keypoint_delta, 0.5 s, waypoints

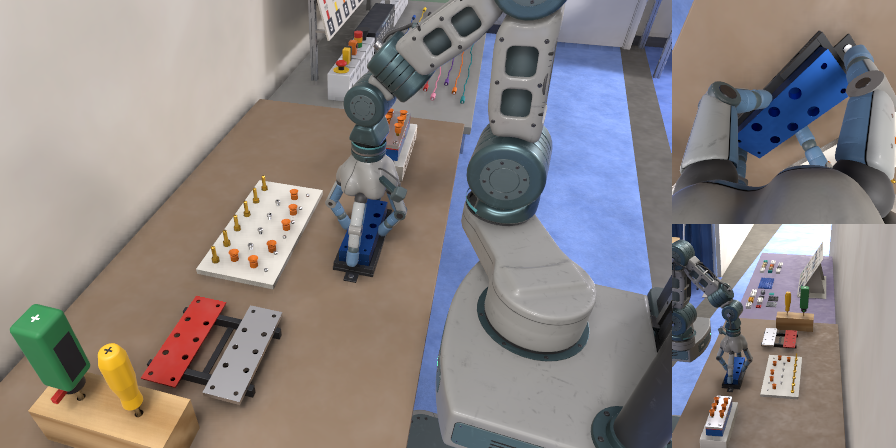R 52 611 755, 0 100 2, -96 -1 28, 49, tips 0 -33 156, 98 0 155, 0 35 157, -97 0 155. Base. Camera 654, 0 63 78, 100 1 0

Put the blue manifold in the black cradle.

R500504500486500504515500496t500528487i500500500m500455473r500500500 B500500500
